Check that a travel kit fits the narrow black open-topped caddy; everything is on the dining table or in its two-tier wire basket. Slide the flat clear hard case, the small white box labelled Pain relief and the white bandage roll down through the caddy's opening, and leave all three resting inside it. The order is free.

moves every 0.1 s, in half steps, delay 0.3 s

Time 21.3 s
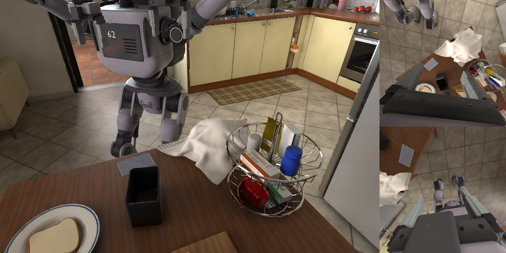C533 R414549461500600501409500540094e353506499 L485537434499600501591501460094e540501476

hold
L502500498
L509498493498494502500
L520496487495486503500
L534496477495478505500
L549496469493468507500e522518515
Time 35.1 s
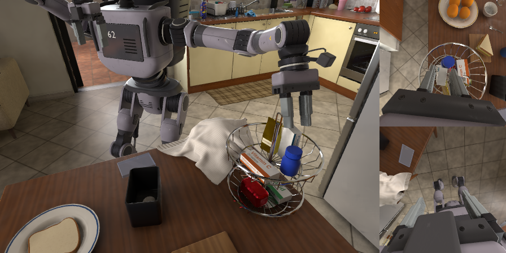C533 R414549460500600501409500540094e353506499 L562580367508588454401500483036e551550462

L500512500
hold
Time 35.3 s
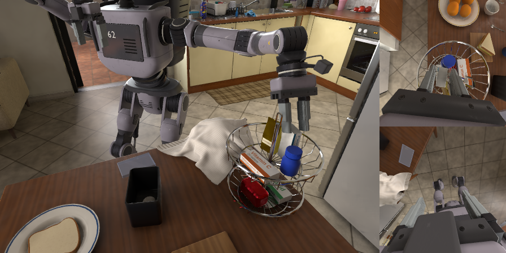C533 R414549461500600501409500540094e353506499 L562583367508588454401500483036e551550463

hold
L500500500500502498483
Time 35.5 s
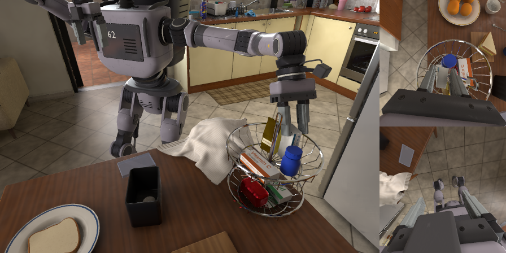C533 R414549460500600501409500540094e353506499 L561584367508588454401500483036e551550463

hold
L500500500500500500500
hold
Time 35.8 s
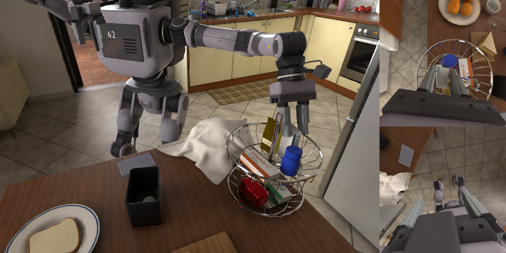C533 R414549461500600501409500540094e353506499 L562584367508588454401500483036e551550463

hold
hold
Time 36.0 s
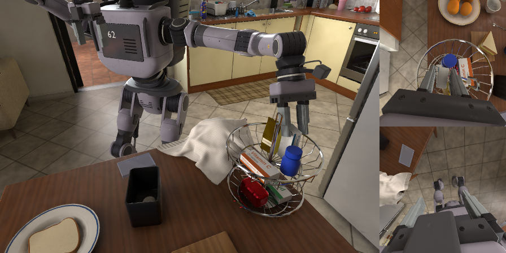C533 R414549461500600501409500540094e353506499 L562584367508588454401500484036e551550463

hold
hold
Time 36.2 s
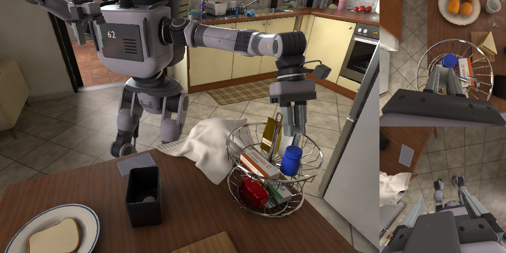C533 R414549461500600501409500540094e353506499 L562584367508588454401500483021e551550463

L500472500500500500496
L500444502
L498424502
L498416502502502500500
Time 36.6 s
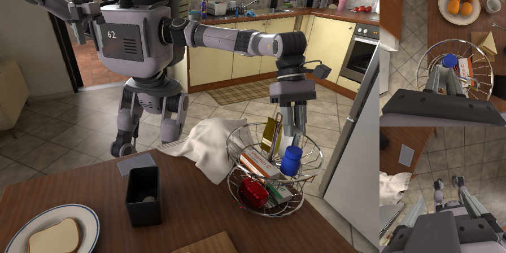C533 R414549460500600501409500540094e353506499 L562584367508588454401500483021e551550463

L495406505504510501500
L490402515506520499500
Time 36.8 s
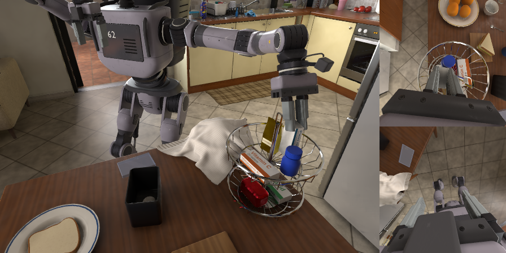C533 R414549461500600501409500540094e353506499 L562576367508588454401500484021e550549461

L474412539509532497500
L457436558511544496500
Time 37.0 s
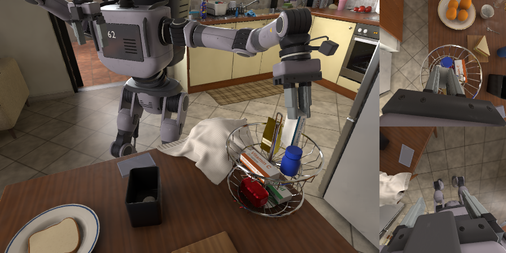C533 R414549460500600501409500540094e353506499 L561567367507589454401500485021e546547456

L439474558511554496500
L419510542510560498500
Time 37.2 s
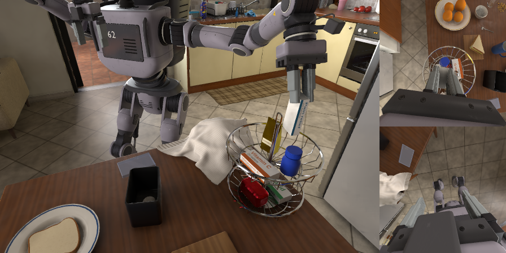C533 R414549460500600501409500540094e353506499 L560556369503590456400501494021e544544454

L404534520510558499500
L394542502508552501500
